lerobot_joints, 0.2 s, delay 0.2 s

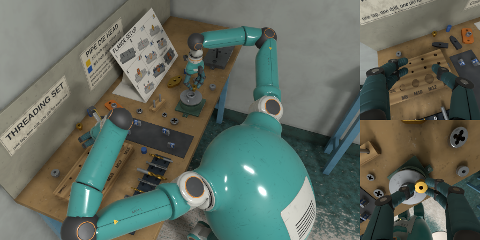R joints 149 85 -99 113 116 -90 158, 458 -236 97, 0 0 -100, -21 -98 0, 18, tips 0 -18 145, 12 18 147, -12 17 146. L joints 146 104 -75 134 89 -92 148, 470 299 201, 65 11 -75, 1 -99 -14, 48, tips 0 33 145, 12 -32 146, -12 -32 147. Torso joints 330. Base. Camera -174 567 980, 45 -50 -74, -74 -67 0
{"right_j1.pos": 149.4, "right_j2.pos": 84.9, "right_j3.pos": -98.7, "right_j4.pos": 113.1, "right_j5.pos": 116.2, "right_j6.pos": -90.3, "right_j7.pos": 158.1, "right_grip.pos": 14, "right_thumb_x.pos": 0.0, "right_thumb_y.pos": -17.7, "right_thumb_z.pos": 145.0, "right_index_x.pos": 11.5, "right_index_y.pos": 18.0, "right_index_z.pos": 146.8, "right_middle_x.pos": -11.5, "right_middle_y.pos": 17.4, "right_middle_z.pos": 146.2, "left_j1.pos": 146.4, "left_j2.pos": 103.7, "left_j3.pos": -74.8, "left_j4.pos": 133.5, "left_j5.pos": 89.4, "left_j6.pos": -91.7, "left_j7.pos": 148.2, "left_grip.pos": 38, "left_thumb_x.pos": 0.0, "left_thumb_y.pos": 33.0, "left_thumb_z.pos": 145.3, "left_index_x.pos": 11.5, "left_index_y.pos": -32.0, "left_index_z.pos": 146.4, "left_middle_x.pos": -11.5, "left_middle_y.pos": -32.3, "left_middle_z.pos": 146.6, "t1.pos": 330.2, "forward.pos": 0.0, "left.pos": 0.0, "turn_left.pos": 0.0}

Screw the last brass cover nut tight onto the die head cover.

{"right_j1.pos": 149.7, "right_j2.pos": 84.8, "right_j3.pos": -99.1, "right_j4.pos": 113.2, "right_j5.pos": 116.3, "right_j6.pos": -90.1, "right_j7.pos": 148.3, "right_grip.pos": 17, "right_thumb_x.pos": 0.0, "right_thumb_y.pos": -20.1, "right_thumb_z.pos": 145.2, "right_index_x.pos": 11.5, "right_index_y.pos": 20.4, "right_index_z.pos": 146.8, "right_middle_x.pos": -11.5, "right_middle_y.pos": 19.7, "right_middle_z.pos": 146.2, "left_j1.pos": 146.4, "left_j2.pos": 103.7, "left_j3.pos": -74.8, "left_j4.pos": 133.5, "left_j5.pos": 89.4, "left_j6.pos": -91.7, "left_j7.pos": 148.2, "left_grip.pos": 38, "left_thumb_x.pos": 0.0, "left_thumb_y.pos": 32.6, "left_thumb_z.pos": 145.2, "left_index_x.pos": 11.5, "left_index_y.pos": -32.1, "left_index_z.pos": 146.3, "left_middle_x.pos": -11.5, "left_middle_y.pos": -32.2, "left_middle_z.pos": 146.6, "t1.pos": 330.1, "forward.pos": -0.2, "left.pos": 0.0, "turn_left.pos": 0.0}
